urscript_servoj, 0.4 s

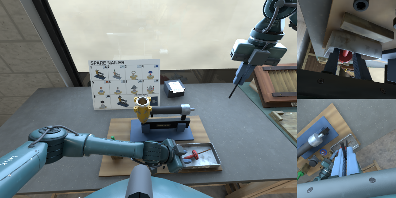R joints 114 61 -99 97 -76 101 -120, 451 -327 353, 0 1 -100, -39 -92 -1, 4. L joints 56 11 -102 96 -149 31 29, 337 -177 45, 16 -74 -65, 98 20 1, 28. Torso joints 459. Base. Head -3 42. Camera 113 -4 593, 74 -4 -67, -5 -100 0
servoj([1.9925, 1.0578, -1.7228, 1.6976, -1.3302, 1.7575, -2.0940]) # right
rq_move(245) # right
servoj([0.9810, 0.1871, -1.7880, 1.6776, -2.6006, 0.5454, 0.5119]) # left
rq_move(189) # left
set_torso([0.459])
set_base([0.000, 0.000, 0.0000])
set_head([-0.0522, 0.7388])

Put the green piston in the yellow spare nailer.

servoj([1.9925, 1.0587, -1.7228, 1.6985, -1.3304, 1.7573, -2.0941]) # right
rq_move(254) # right
servoj([1.3108, 0.2814, -1.8634, 1.9040, -2.2241, 0.6338, 0.3182]) # left
set_base([0.000, 0.000, 0.0001])
